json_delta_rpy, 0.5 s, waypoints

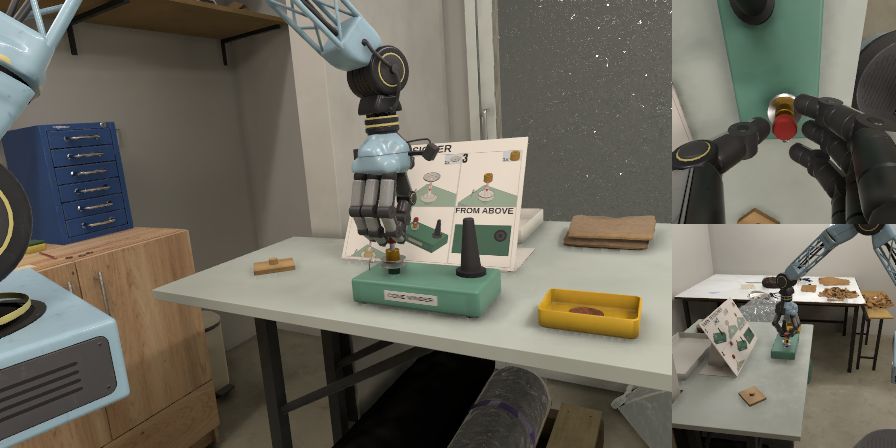R 701 0 132, 1 0 -100, -99 -13 -1, 33, tips 0 -27 175, 30 18 176, 0 30 178, -30 18 176. Camera 43 -577 321, 66 73 -19, 72 -68 -10

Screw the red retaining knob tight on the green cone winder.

{"arm": {"position": {"x": 0.6, "y": -0.1, "z": 51.6}, "rotation": {"roll": 0.0, "pitch": 0.0, "yaw": 2.1}, "grip": 0.32, "thumb": {"thumb_x": 0.0, "thumb_y": -10.2, "thumb_z": 0.7}, "index": {"index_x": 0.0, "index_y": 15.6, "index_z": 2.5}, "middle": {"middle_x": 0.0, "middle_y": 5.5, "middle_z": -0.1}, "ring": {"ring_x": 0.0, "ring_y": 16.8, "ring_z": 2.4}}}
